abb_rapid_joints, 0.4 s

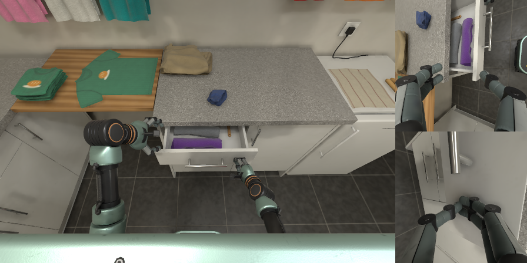R joints -15 0 81 42 -15 -41, 480 -195 23, 80 18 -57, 58 0 82, 0, tips 0 -7 144, 12 5 146, -12 1 145. L joints -3 -4 127 17 -95 -1, 473 148 273, 47 -34 -81, -86 0 -50, 70, tips 0 44 145, 12 -42 147, -12 -42 146. Torso joints 840. Base. Head 0 56. Camera 121 0 829, 56 0 -83, 0 -100 0
T_ROB_R: MoveAbsJ [-15.0,-0.2,81.2,41.5,-15.3,-40.8], vmax, fine, tool0;
T_ROB_R: g_MoveTo 0.0;
T_ROB_R: Set_thumb [0.0,-6.6,143.5];
T_ROB_R: Set_index [11.5,4.5,145.7];
T_ROB_R: Set_middle [-11.5,1.1,144.7];
T_ROB_L: MoveAbsJ [-2.5,-3.6,127.4,17.1,-95.0,-0.6], vmax, fine, tool0;
T_ROB_L: g_MoveTo 69.5;
T_ROB_L: Set_thumb [0.0,44.2,145.5];
T_ROB_L: Set_index [11.5,-42.5,146.5];
T_ROB_L: Set_middle [-11.5,-42.4,146.3];
Set_torso [839.9];
Set_base [0.0,0.0,0.0];
Set_head [0.0,56.1];

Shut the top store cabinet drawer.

T_ROB_R: MoveAbsJ [-11.2,0.0,77.2,45.0,-14.9,-44.4], vmax, fine, tool0;
T_ROB_R: Set_thumb [0.0,-6.7,143.6];
T_ROB_R: Set_index [11.5,4.3,145.6];
T_ROB_R: Set_middle [-11.5,4.4,146.1];
T_ROB_L: MoveAbsJ [-2.4,-3.6,127.3,17.1,-95.0,-0.6], vmax, fine, tool0;
T_ROB_L: g_MoveTo 70.0;
T_ROB_L: Set_thumb [0.0,44.5,145.5];
T_ROB_L: Set_index [11.5,-43.6,146.2];
T_ROB_L: Set_middle [-11.5,-42.5,146.2];
Set_base [0.1,0.0,0.0];
